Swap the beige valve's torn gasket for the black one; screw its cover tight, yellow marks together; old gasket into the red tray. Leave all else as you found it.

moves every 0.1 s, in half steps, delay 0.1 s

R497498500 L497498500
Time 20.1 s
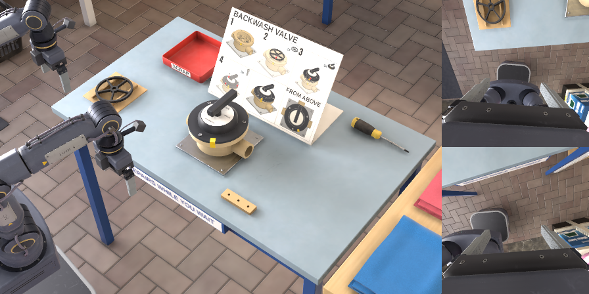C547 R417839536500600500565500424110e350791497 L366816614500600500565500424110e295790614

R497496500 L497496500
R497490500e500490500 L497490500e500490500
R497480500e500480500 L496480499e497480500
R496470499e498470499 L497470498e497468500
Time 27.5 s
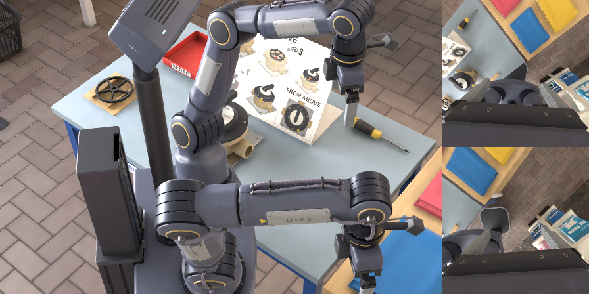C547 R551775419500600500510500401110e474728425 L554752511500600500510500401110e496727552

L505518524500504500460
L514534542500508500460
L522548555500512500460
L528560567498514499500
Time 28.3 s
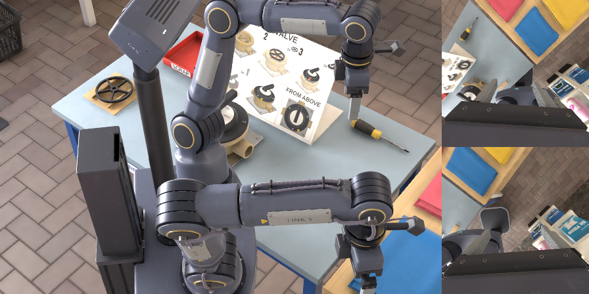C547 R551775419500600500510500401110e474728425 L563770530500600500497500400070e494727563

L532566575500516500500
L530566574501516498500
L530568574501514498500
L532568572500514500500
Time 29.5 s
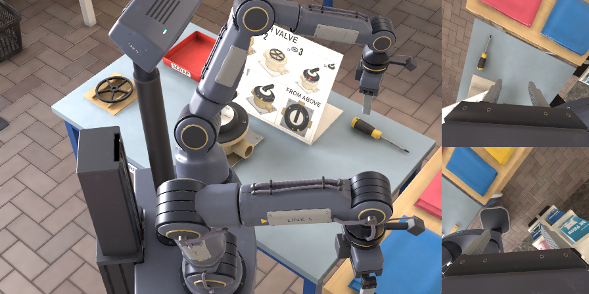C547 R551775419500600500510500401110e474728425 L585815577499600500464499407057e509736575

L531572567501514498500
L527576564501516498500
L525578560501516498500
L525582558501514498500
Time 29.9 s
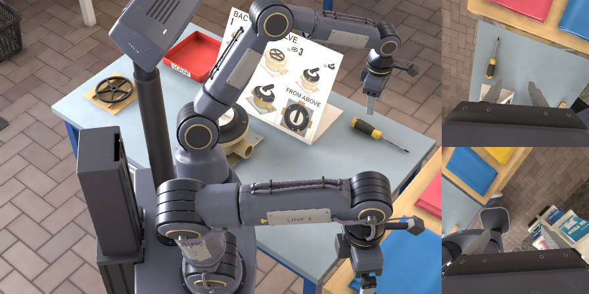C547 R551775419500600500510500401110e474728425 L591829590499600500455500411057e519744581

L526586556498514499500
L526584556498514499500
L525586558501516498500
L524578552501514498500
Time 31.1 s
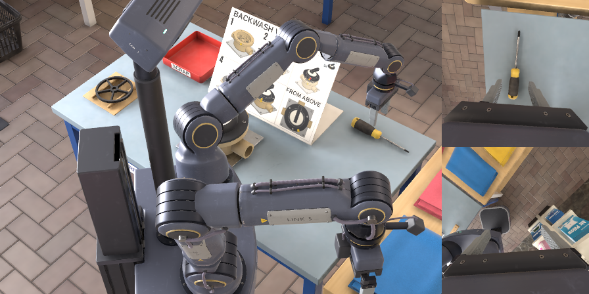C547 R551775419500600500510500401110e474728425 L602866615500600500436500423057e536772593

hold
hold
hold
L497496500
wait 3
L498506499500502500500
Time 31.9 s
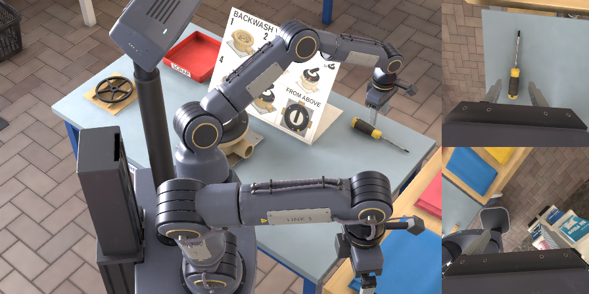C547 R551775419500600500510500401110e474728425 L602866615500600500436500423057e536772593

L498518499
L498534499
L500546500
L500554500
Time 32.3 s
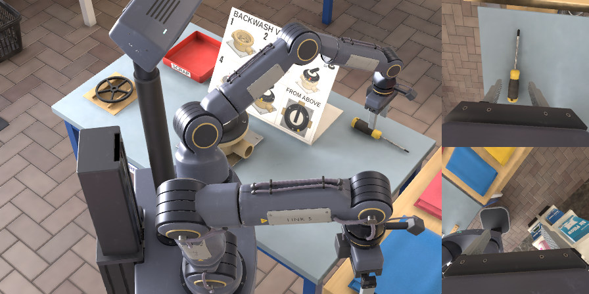C547 R551775419500600500510500401110e474728425 L602871615500600500435500424057e537774593

L497556500
L499550502
L500540500
L498526499
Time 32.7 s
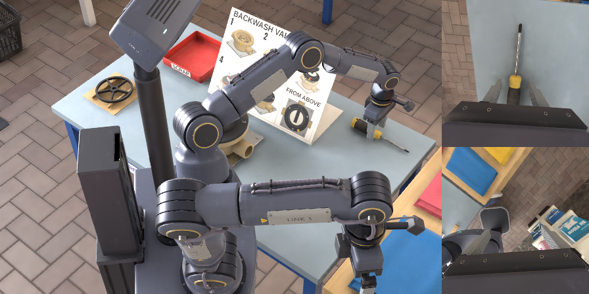C547 R551775419500600500510500401110e474728425 L603882615500600500435500424057e539781594

L497512500
L497504500
hold
L498498499500500500460
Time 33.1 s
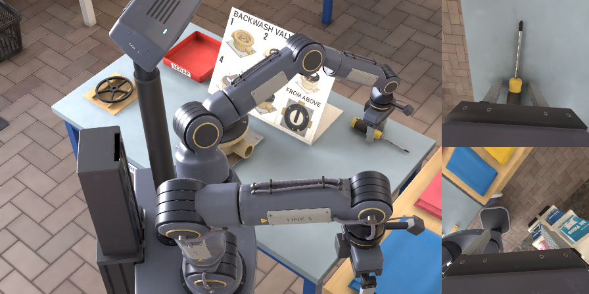C547 R551775419500600500510500401110e474728425 L603885615500600500435500424057e540784594

L498498499500500500460
L498498499500500500460
hold
L498498499500500500460
L498498499500500500472
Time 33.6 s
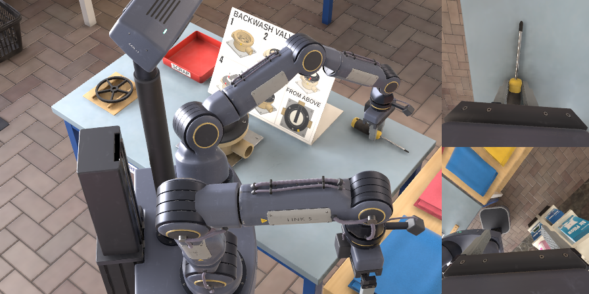C547 R551775419500600500510500401110e474728425 L603885615500600500435500424027e540784594

hold
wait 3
L497492500
L497484500
L498466499
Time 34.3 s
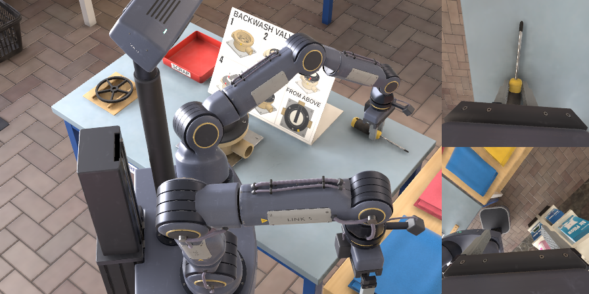C547 R551775419500600500510500401110e474728425 L603884615500600500435500424027e540783594

R496500502500500500460 L498452496
R499502512504500501460 L495438489497496500500
R506504526507500500460 L492434477494490501500
R515510548514500501500 L487440453490478500500
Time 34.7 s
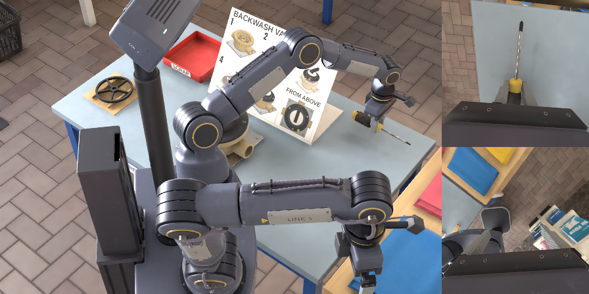C547 R552776421499600502510502401110e474728425 L602874614500600499437499423027e538777594

R519516569522500501460 L481450434486468499500
R524518582528500503463 L476458421482462501500
R526520590529500504500 L473462414480460503500
R526520590529500501500 L473466411481460506500
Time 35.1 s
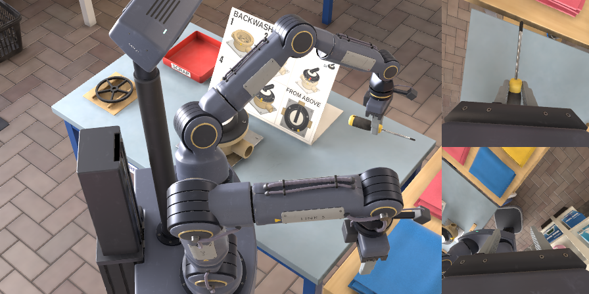C547 R556779436498598518510518402058e479728424 L598864600501599488457490410027e533766591

R526520590529500501500 L474464410481458506500
R524518586529500501500 L474464410481460506500
R522514578526500502500 L475464412480460508500
R517510559519500501500 L473464411480460510500
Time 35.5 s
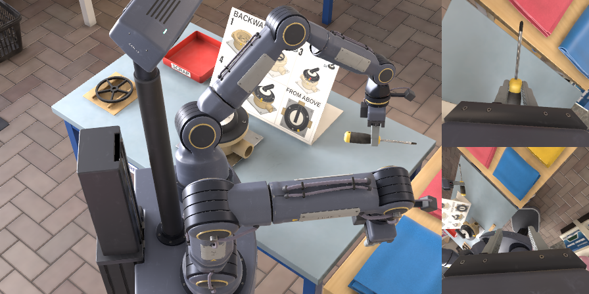C547 R562784455496593537509537408056e485728424 L593857580502597476486476404027e529756587

R509506536512500501500 L473464411479460512500
R503502517507500500500 L473464411479460512500
L473462411479460515500
L473462411479462515500e483472475
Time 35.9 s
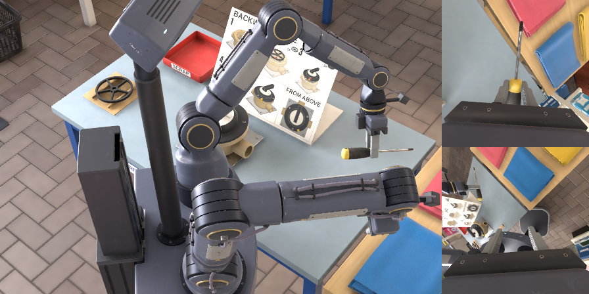C547 R564785462495590544509544411056e489728424 L589851564504593464513464408027e524749583

L473462411478464516500
L473464414480464518500
L475464412479464519500
L475462412479464519500
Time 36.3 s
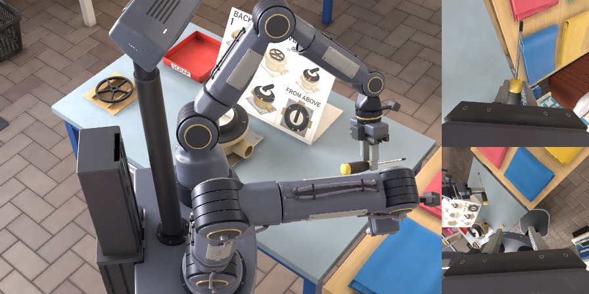C547 R564785461495589545509545411056e490728424 L583843543505587450545454424027e520743579

L473462411479464522500
L472462413479466522500
L472462413479468522500
L473462414480468525500
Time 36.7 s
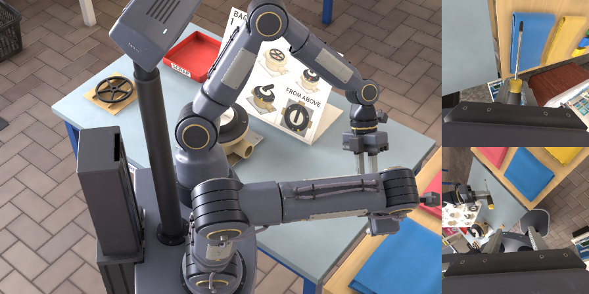C547 R564785461495589545509545411056e490728424 L578836527506580440567453443027e516739575

L473462414478468526500
L473462414478470526500
L472464416478472526500
L472462413477472528500
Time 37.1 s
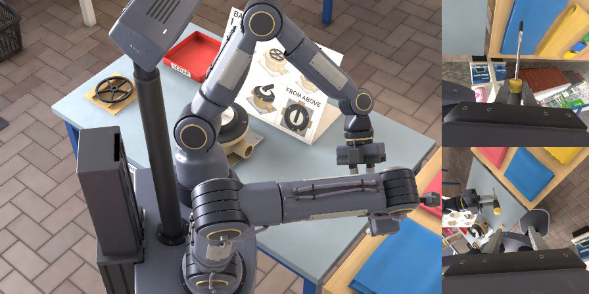C547 R564785461495589545509545411056e490728424 L573827506507570429588462471027e513737572

L473460414479472529500
L474462417479474529500
L474462417479474529500
L474464420479476529500
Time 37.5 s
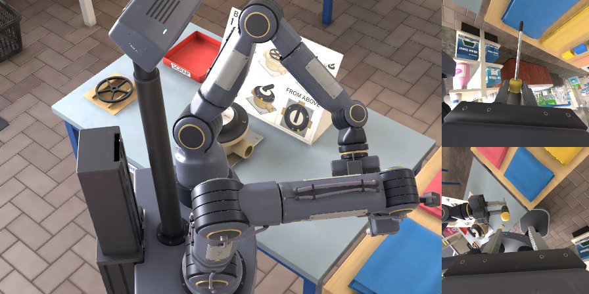C547 R564785461495589545509545411056e490728424 L568820487508560420598480495027e512735568

L477466429480480528500
L483476448485486521500
L488484469491492513500
L492492487
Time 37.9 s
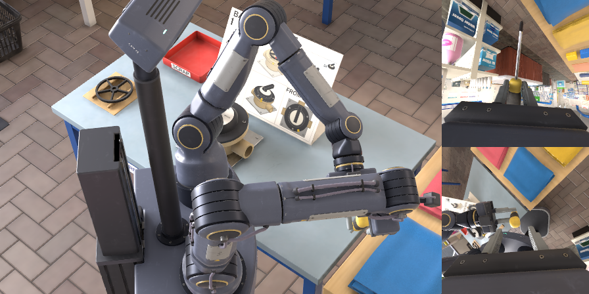C547 R564785461495589545509545411056e490728424 L564814474509551415600498509027e513735565

L495496496
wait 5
R496498502
L498498503
R496498502
hold
hold
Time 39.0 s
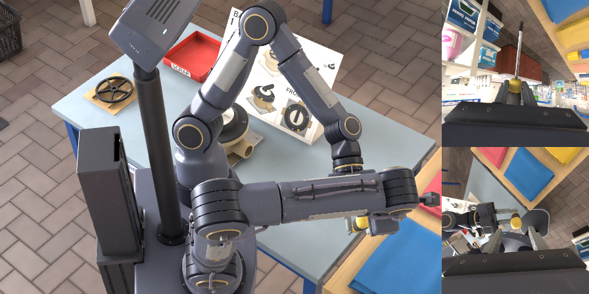C547 R564785461495589545509545411056e489728424 L563813473509550414600499510027e513735565

R498506503
R495514506501500498500
R495528511501502498500
R494540518501502498500
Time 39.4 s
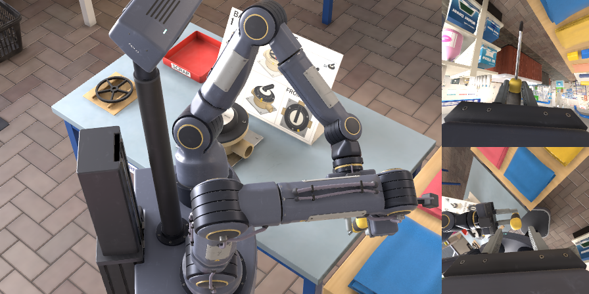C547 R564787462495589545509545411056e489728424 L563813473509550414600499510027e513735565

R495550524501502498500
R496556529
R495558531501500498500
R495554531
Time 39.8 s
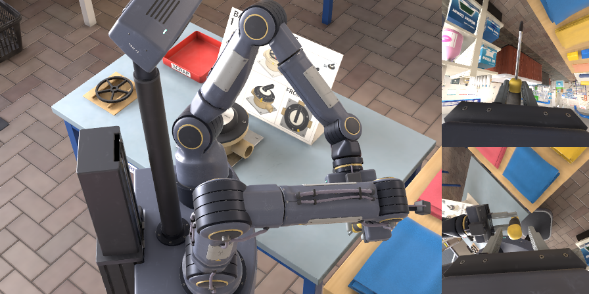C547 R563798467497589546508546412056e490728424 L563813473509550414600499510027e513735565

R496546526
R496534519
R496522512
R497512508
